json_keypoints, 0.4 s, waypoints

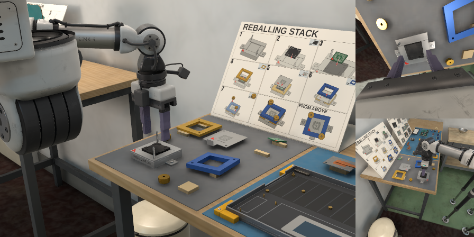R 527 314 67, 0 0 -100, 33 -94 0, 58. Base. Camera 189 -650 471, 36 87 -34, 92 -40 -5
{"arm": {"points": [526.4, 314.4, 187.0, 513.7, 351.3, 67.0, 539.5, 277.5, 67.0]}, "base": [0.0, 0.0, 0.000]}

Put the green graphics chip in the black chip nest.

{"arm": {"points": [597.9, 303.2, 207.8, 586.7, 331.8, 87.2, 605.4, 268.3, 88.6]}, "base": [-0.1, 0.2, 0.000]}
